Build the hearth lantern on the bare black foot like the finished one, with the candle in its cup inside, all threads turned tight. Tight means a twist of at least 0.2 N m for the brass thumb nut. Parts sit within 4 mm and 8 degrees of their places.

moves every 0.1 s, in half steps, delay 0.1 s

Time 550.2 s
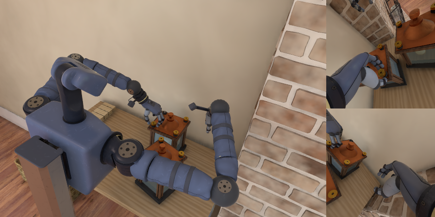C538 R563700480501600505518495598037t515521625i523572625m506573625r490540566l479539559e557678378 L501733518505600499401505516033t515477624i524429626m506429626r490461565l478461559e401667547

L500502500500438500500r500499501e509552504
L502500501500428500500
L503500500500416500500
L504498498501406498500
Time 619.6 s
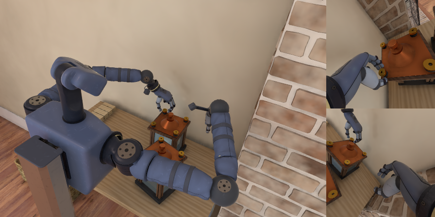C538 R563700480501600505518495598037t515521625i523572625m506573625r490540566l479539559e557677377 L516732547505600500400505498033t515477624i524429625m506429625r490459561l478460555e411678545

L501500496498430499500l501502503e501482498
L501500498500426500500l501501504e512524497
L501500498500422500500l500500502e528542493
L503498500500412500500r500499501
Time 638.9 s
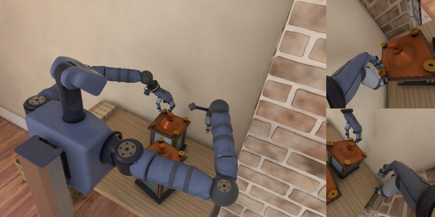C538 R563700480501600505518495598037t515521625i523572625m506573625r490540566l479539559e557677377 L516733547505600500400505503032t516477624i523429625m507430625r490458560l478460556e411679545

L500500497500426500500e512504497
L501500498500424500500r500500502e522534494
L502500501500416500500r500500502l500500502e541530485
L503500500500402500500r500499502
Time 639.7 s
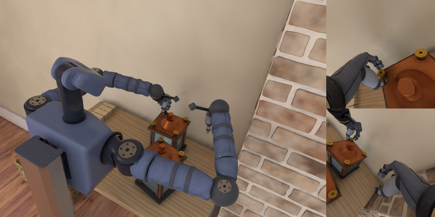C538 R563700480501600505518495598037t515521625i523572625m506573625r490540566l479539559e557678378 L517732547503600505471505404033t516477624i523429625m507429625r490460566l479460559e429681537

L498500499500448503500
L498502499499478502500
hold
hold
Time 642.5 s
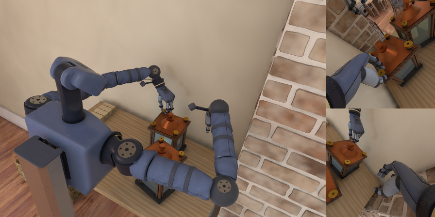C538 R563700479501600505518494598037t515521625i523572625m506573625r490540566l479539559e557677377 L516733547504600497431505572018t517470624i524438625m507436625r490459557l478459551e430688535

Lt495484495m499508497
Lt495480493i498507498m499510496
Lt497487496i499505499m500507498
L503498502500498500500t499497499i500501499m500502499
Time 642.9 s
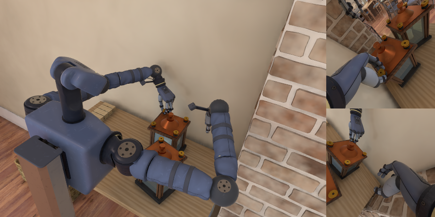C538 R563700480501600505518495598037t515521625i523572625m506573625r490540566l479539559e557677377 L516733547504600496434506575017t516469624i524438625m506436625r490457556l478458551e432688534

L503498502500490500500t500502500i500499500m500499500
L503500502500466500500t500503500i500498500m500498500e453502533
L502500501500444500500t499503500i500497500m500496500
L497500500500428500500t499504500i500495500m500494500r500501501l500501501e418484544
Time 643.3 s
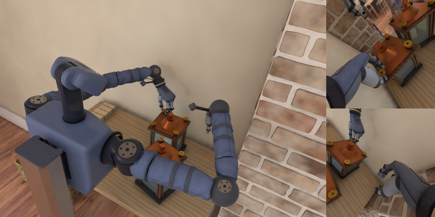C538 R564700480501600505518495598037t515521625i523572625m506573625r490540566l479539559e557677377 L517733547504600497422505563023t517473624i524435625m506434625r490457556l478458551e423688540

L497500498500422500500t499505500i500494500m500496500r500503503l500500503
L498498496498424499500t499503500i500496500r500502506l500501504e449452525
L502500494498428499500r500500505l501502506
L502498497498432499500i499499500r500500503
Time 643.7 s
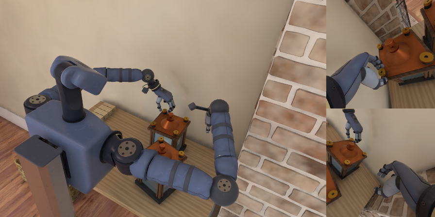C538 R563700480501600505518495598037t515521625i523572625m506573625r490540566l479539559e557677377 L516733547505600500402505518032t516477624i524430625m506430625r490460559l478458554e412682545

L501498496498434499500r500500502l501501502e498464499
L500500497497430500500r500500502l500500502e507500498
L501500498500426500500r500500502e518532496
L503500500500418500500r500500502e533536489
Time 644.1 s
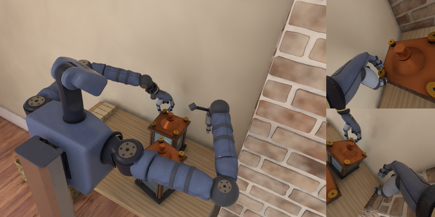C538 R563700480501600505518495598037t515521625i523572625m506573625r490540566l479539559e557677377 L516733547505600501405505468033t515477624i523429625m506430625r490460563l478460558e411675545

L503500500500406500500r500500502l501501501
L504500498502394501500
L504498498502390501500r500500501
L501500498500396500500
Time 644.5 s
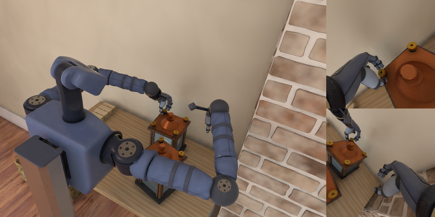C538 R563700480501600505518495598037t515521625i523572625m506573625r490540566l479539559e557677377 L517733547503600504447505415033t515477624i523429625m506430625r490460566l479461560e422679540

L500500500500414500500
L498500499500438503500
L498500499500468503500
hold
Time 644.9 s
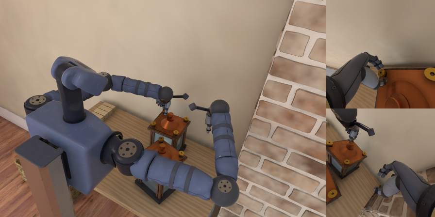C538 R563700480501600505518495598037t515521625i523572625m506573625r490540566l479539559e557677377 L517732547500600506508506400033t515477624i523429625m506430625r490460566l479461560e438681529

hold
Lt500498501i500501501m500503500
L500500500500502500500t500496501i500509501m500505500
L500500500500504500500t500495500i500504500m500505500
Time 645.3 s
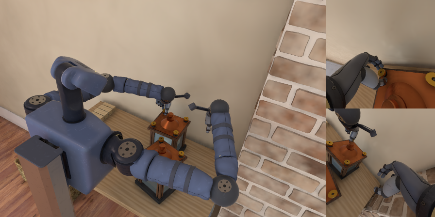C538 R563700480501600505518495598037t515521625i523572625m506573625r490540566l479539559e557677377 L517732547500600506512506401032t515477624i523429625m506430625r490460566l479461560e440682528

L500500500500508500500t500494500i500507500m500505500
L498500499500526500500t500495499i500503499m500502499
L498500499500552500500t501484495i499509497m500507496r500500498l500499498
L497500500498578499500t502475490i498513495m499512494r500500497l501500497e429492552
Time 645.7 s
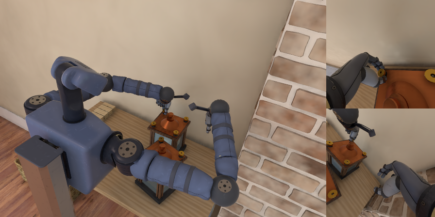C538 R563700480501600505518495598037t515521625i523572625m506573625r490540566l479539559e557677377 L517733547500600506503506400021t516471625i524436626m506434626r490460566l479461560e437681530

L496500502497598500500t501482493i499509497m499509496
L496498502500606500500t501479492i499511497m500511496r500500497l501500497
L496498502500606500500t501475490i498513496m500513495r500500497e416502540
L498498503498598499500t501472488i498515495m500514494l500500497e437492528
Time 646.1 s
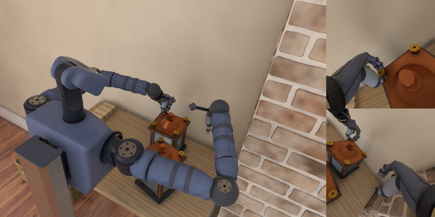C538 R563700480501600505518495598037t515521625i523572625m506573625r490540566l479539559e557677377 L517733546503600504431505427016t517468623i524438625m506435624r490460562l479461556e416681543

Re499500502 L499500502498588499500r500500497l500500498e458480516
Re502500501 L499498504500580497500t500475490i498513495m500513495l500500498e476480509
L499498504500572497500t499477491i498511496m500512496r500499497l500499498
L501498506500568500500t499479493i498510497m500510497
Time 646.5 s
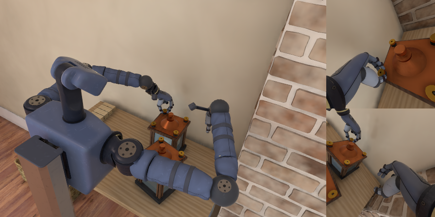C538 R563700480501600505518495598037t515521625i523572625m506573625r490540566l479539559e557677377 L516733547505600501403505477016t517468624i524439625m506436624r490460559l479461554e411678545

L501498506500568500500t499481494i498508498m499509497l500499498
L502500504498574499500t498484495i498507498m499508497r500499499
L502500504497578500500t498486496i498506498m499506498l500499499
L504500505499576502500t497490496i499505498m500504498r500499499
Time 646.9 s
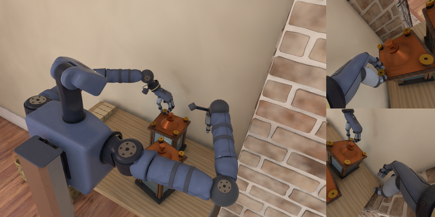C538 R563700479501600505518494598037t515521625i523572625m506573625r490540566l479539559e557677377 L516733547505600499405505529017t517469624i524438625m506436625r490459557l478460552e414686544

L504500505500570500500t496490497i499504498r500499499l500499499
L503500502498556499500t496489496i499505498
L502500501498530499500t496483495i499508498m500507498r499499500
Lt497477491i498511496m500510496
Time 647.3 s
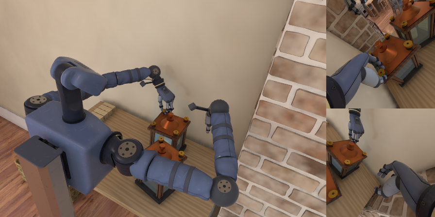C538 R563700479501600505518494598037t515521625i523572625m506573625r490540566l479539559e557677377 L516733547504600496431505572018t518470624i524438625m506436625r490458556l478458551e430688535

Lt498475491i498512496
Lt497478492
Lt498486496i499507498m499506498
Lt500498500i500501500m500501500
L503500502500488503500t500501500i500499500m500499500
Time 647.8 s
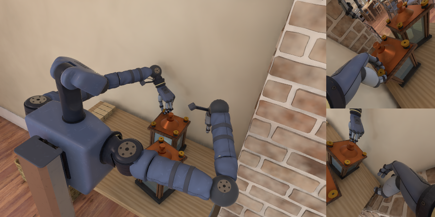C538 R563700480501600505518495598037t515521625i523572625m506573625r490540566l479539559e557677377 L516733547504600496434506575017t517469624i524438625m507436625r489457556l478458550e432688534

L503500502500464503500t500502500i500497500m500497500e449502529
L502500501499440502500t499503500i500496500m500496500
L498500499498426499500t499504500i500494500m500495500r500501501l500501501e420484545
L497500498498422499500t498505500i500495500r500502504l501503503
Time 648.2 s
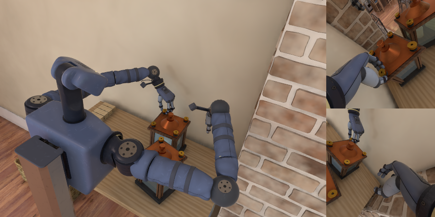C538 R563700480501600505518495598037t515521625i523572625m506573625r490540566l479539559e557677377 L517733547504600498418504556024t518473624i524434625m506433625r489457556l478458550e423688540

L498498496498424499500r500501504l500501504e448450524
L502498494500428500500t498502500m500499500r501502504l501501503
L501500496500432500500r500501505l501500505
L501500496498430499500r500501505e498472499
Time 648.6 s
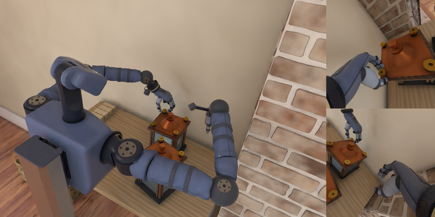C538 R563700480501600505518495598037t515521625i523572625m506573625r490540566l479539559e557677377 L516733547505600500400505504033t516477624i524429625m507430625r490459560l478460554e411678545

L500500497498428499500r500499503l500500504e508512499
L501498498500426500500r500500502l500500502e518538496
L502498501500416500500e540532487
L503502500500402500500
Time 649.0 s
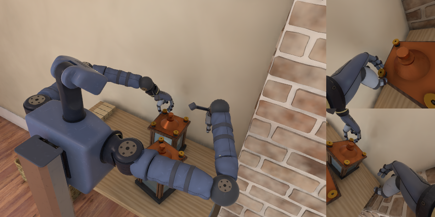C538 R563700480501600505518495598037t515521625i523572625m506573625r490540566l479539559e557677377 L516733547504600502416505446033t515477624i524429625m507429625r490460565l478461559e415680544

L506500499500392500500
L504500498502390501500e595500449
L502500497502400501500
L501498498502418501500
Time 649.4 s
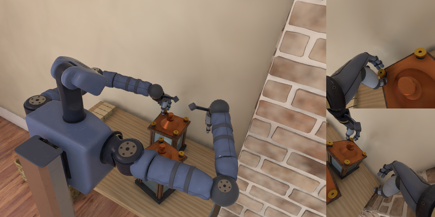C538 R563700480501600505518495598037t515521625i523572625m506573625r490540566l479539559e557677377 L517733547502600505478505402033t515477624i524429625m507429625r490460566l479461559e433681534

L498500499499444502500
L497500500499474502500
hold
hold
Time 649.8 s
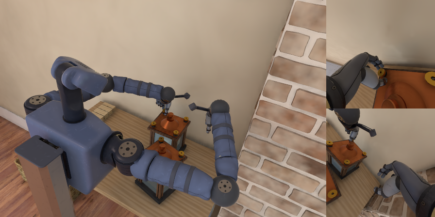C538 R563700480501600505518495598037t515521625i523572625m506573625r490540566l479539559e557677377 L517733547500600505512505401033t515477624i524429625m507429625r490460566l479461559e439682528

hold
Lt500495500i500505500m500505500
L501500498500502500500
Lt500495500i500505500m500505500
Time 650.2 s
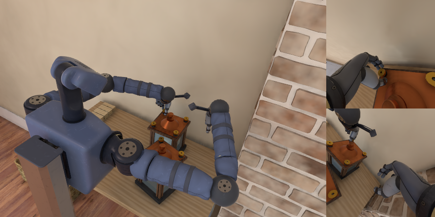C538 R563700480501600505518495598037t515521625i523572625m506573625r490540566l479539559e557677377 L517733547500600505512505401031t515477624i524430625m506430625r490460566l479461559e439682528

L499500502500506500500t500496500i500505500m500501500
L497500500500528500500t500500499i499500500e476490522
L498500499500552500500t501490498i499504499m500505498r500500499l500500499
L497500500500578500500t502478492i498510496m499512495r500500497l500500497
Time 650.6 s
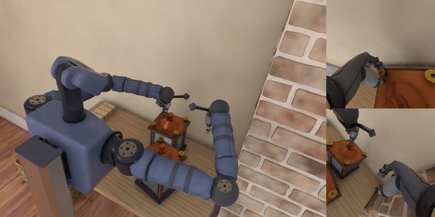C538 R563700480501600505518495598037t515521625i523572625m506573625r490540566l479539559e557677377 L517733547500600505502505400022t515471624i524436625m507433626r490460566l479461559e437681530

L497500500500598500500l501500497e414496556
L496500502498606499500t501477491i499511496m499512495r500500497
L498498503498606499500t501475490i499512496m500513495r500500497l501499498e416502543
Re498504499 L498498503498596499500t501472488i498514495m500514494l501499498e435490527
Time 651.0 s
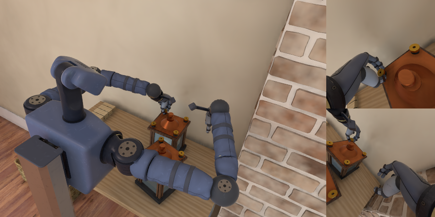C538 R563700480501600505518494598037t515521625i523572625m506573625r490540566l479539559e557677377 L517733546503600504439505421017t517468623i523437624m506435625r490460563l479461556e420680541

Re500502500 L499498504500586500500t502470486m500515493r500500497l500499498e458476516
L499498504501578498500t501469487i497516495m499517493r500499497l500500498e474482508
L501498506500572497500t501471488i498515495m499516494l500500498
L501498506498568499500t500473489i498514495m500515494r500499498l500499498
